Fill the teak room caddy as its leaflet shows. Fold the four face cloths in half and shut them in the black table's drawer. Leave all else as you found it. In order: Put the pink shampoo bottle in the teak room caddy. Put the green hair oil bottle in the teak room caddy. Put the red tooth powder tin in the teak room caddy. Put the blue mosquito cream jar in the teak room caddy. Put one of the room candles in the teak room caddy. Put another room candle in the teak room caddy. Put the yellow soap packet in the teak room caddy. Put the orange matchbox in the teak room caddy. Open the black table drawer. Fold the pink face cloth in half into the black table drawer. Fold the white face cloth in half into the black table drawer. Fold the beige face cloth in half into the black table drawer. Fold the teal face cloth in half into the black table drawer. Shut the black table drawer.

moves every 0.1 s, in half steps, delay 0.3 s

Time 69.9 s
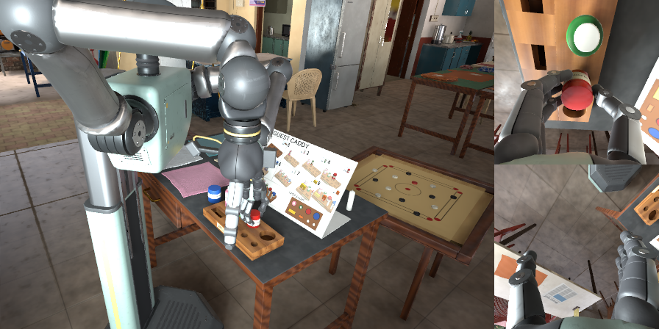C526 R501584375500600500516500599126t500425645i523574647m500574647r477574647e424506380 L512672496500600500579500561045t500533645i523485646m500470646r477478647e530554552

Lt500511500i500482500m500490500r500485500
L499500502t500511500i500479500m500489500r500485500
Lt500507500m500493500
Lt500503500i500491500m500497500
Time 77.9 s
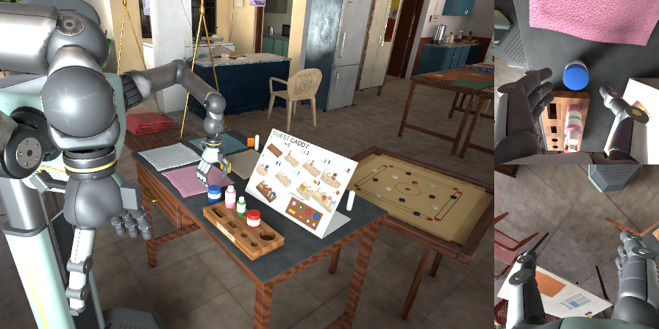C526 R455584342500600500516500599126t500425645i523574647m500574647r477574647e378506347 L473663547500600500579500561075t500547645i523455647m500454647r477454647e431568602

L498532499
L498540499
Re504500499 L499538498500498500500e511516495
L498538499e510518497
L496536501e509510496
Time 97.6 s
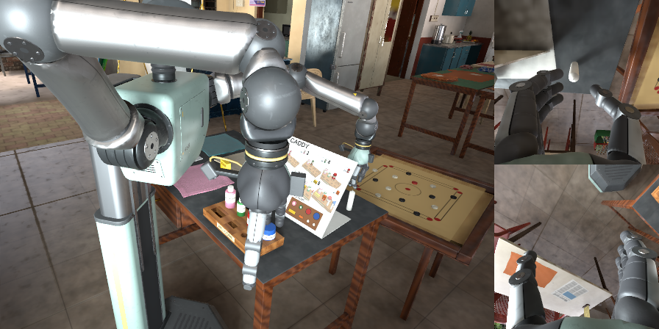C526 R509584354500600500521500598126t500425645i523574647m500574647r477574647e433506363 L614655538500600500579500561042t500531645i523471647m500471646r477471647e545559558

L491522498
L491534498
L493538498
L496540499e505536488
Re506500500 L498534501e507536488
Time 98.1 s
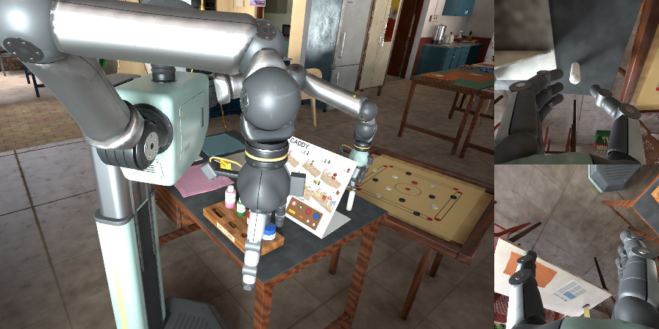C526 R509584354500600500521500598126t500425645i523574647m500574647r477574647e433506363 L614658537500600500579500561042t500531645i523471647m500471646r477471647e545560558

L496528501
L496520501
L498506501500500500500
hold
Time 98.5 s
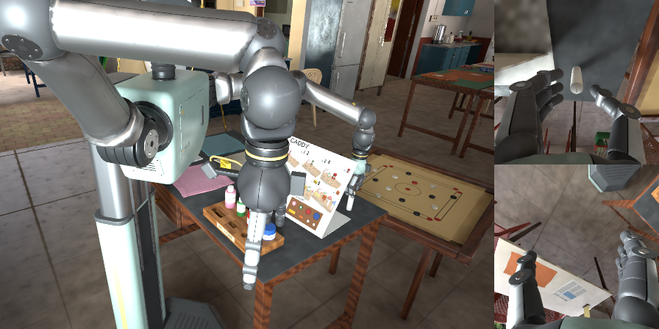C526 R509585354500600500521500598126t500425645i523574647m500574647r477574647e433506363 L613668537500600500579500561042t500531645i523471647m500471646r477471647e546567558

hold
hold
Lt500497500i500503500m500503500r500503500
Lt500496500i500505500m500505500r500505500
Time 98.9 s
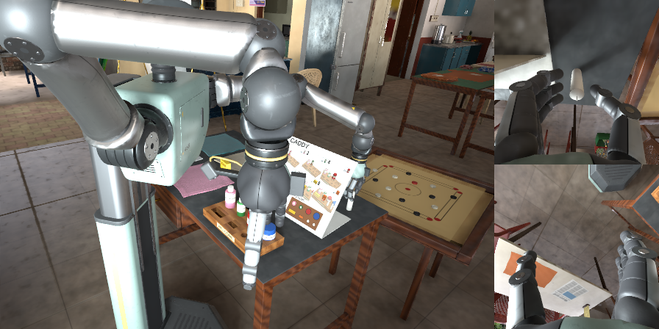C526 R509584354500600500521500598126t500425645i523574647m500574647r477574647e433506363 L613669537500600500579500561042t500531645i523471647m500471646r477471647e546568557

Lt500496500i500505500
Lt500496500i500505500m500505500r500505500
Lt500496500i500505500m500505500r500505500
Lt500496500i500505500m500505500r500505500
Lt500496500i500505500m500505500r500505500
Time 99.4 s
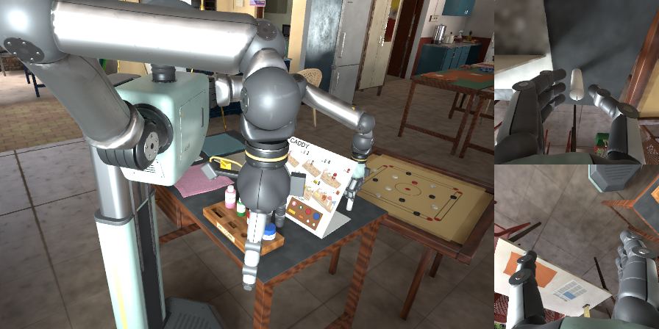C526 R509584354500600500521500598126t500425645i523574647m500574647r477574647e433506363 L613669537500600500579500561034t500527645i523476647m500475646r477475646e546568557

Lt500496500i500505500m500505500r500505500
Lt500496500i500505500m500505500r500505500
Lt500496500i500505500m500505500r500505500
Lt500499500i500505500m500501500r500505500
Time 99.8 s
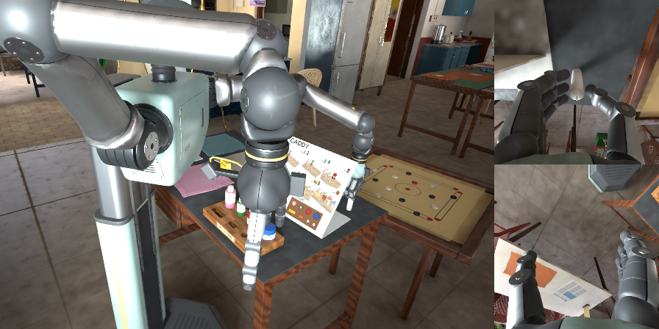C526 R509584354500600500521500598126t500425645i523574647m500574647r477574647e433506363 L613669537500600500579500561022t500522645i523482647m500482646r477482647e546568557

Lt500501500i500505500m500499500r500505500
Li500505500r500505500
Li500505500r500505500
Li500505500r500505500
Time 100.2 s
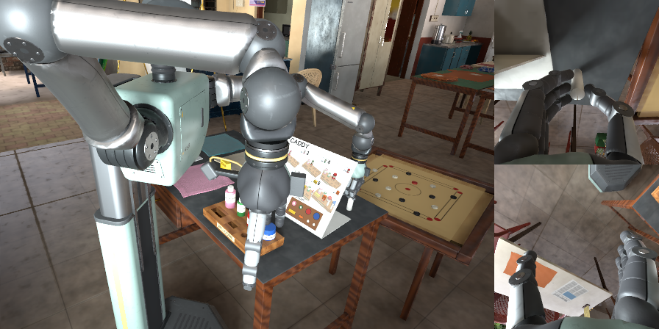C526 R509584354500600500521500598126t500425645i523574647m500574647r477574647e433506363 L613669537500600500579500561019t500521645i523487647m500483647r477487647e546568557

Li500505500r500505500
Lt500496499i500501499m500503499r500501499
Lt500499500i500501500m500502500r500501500
Lt500496500i500501500m500505500r500502500
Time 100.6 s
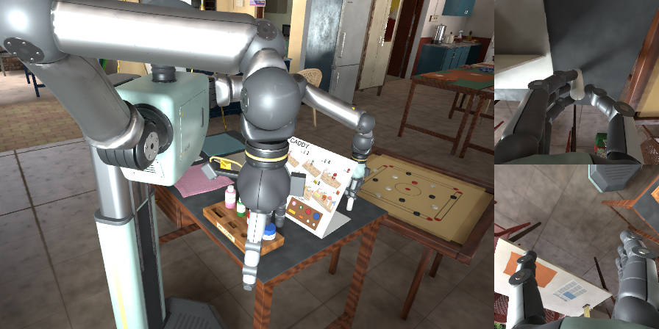C526 R509584354500600500521500598126t500425645i523574647m500574647r477574647e433506363 L613669537500600500579500561021t500522645i523494647m500483647r477493647e546568557

Lt500498500m500502500r500501500
Lt500495499i500503499m500503499r500502499
Lt500496498
Lt500494498i500503499m500505498r500503499
hold
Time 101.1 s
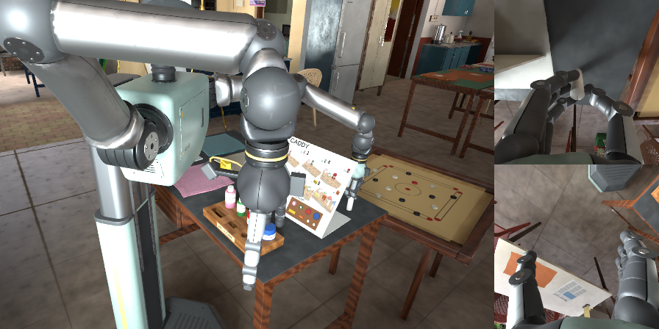C526 R509584354500600500521500598126t500425645i523574647m500574647r477574647e433506363 L613669537500600500579500561019t500520645i523496646m500484647r477496646e546568557

Lm500506498
hold
Li500501500
L498486501m500507498
L499464502r500501500
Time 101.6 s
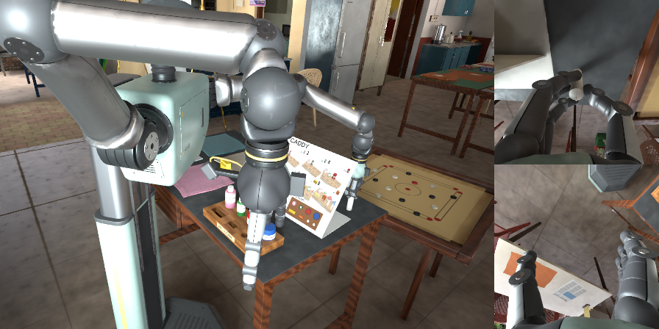C526 R509584354500600500521500598126t500425645i523574647m500574647r477574647e433506363 L613669537500600500579500561017t500519644i523498645m500483647r477498645e546568557

L499440502t500495499
L501420502
L502410506t500494498i500501499
L500408508m500508497r500501500
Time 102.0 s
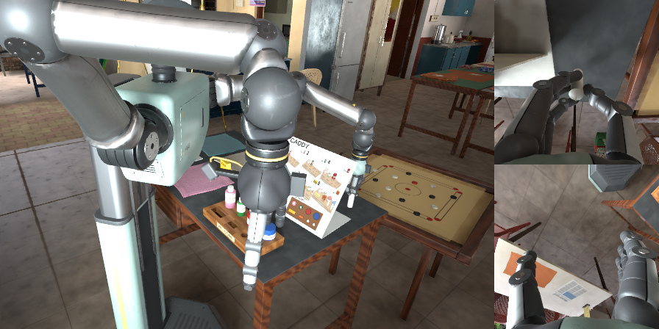C526 R509584354500600500521500598126t500425645i523574647m500574647r477574647e433506363 L613662537500600500579500561017t500518644i523499645m500483647r477499645e546564558

L501408512i500501500
L504406514t500494498i500501500m500509497
L504406514
L503410510e492450471
